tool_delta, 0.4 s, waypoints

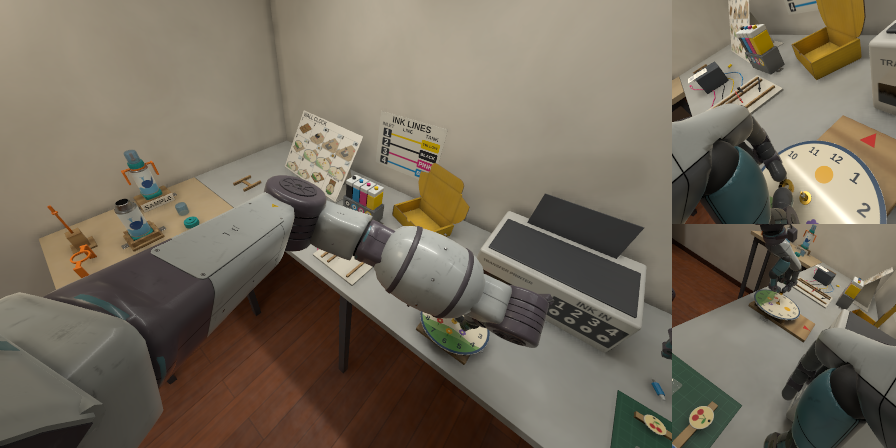R 740 581 234, -8 99 -9, -84 -2 55, 27, tips 22 25 153, 22 90 155, 9 54 93. L 307 647 376, 11 99 6, 46 0 -89, 2, tips 25 -41 134, 27 -71 136, 9 -55 84. Base. Camera 718, 0 66 75, 100 0 0

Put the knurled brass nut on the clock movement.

R500500500500500500501t500500500i500500500m500500500 L510503509501507500499t500497499i500502499m500500500 B500500500
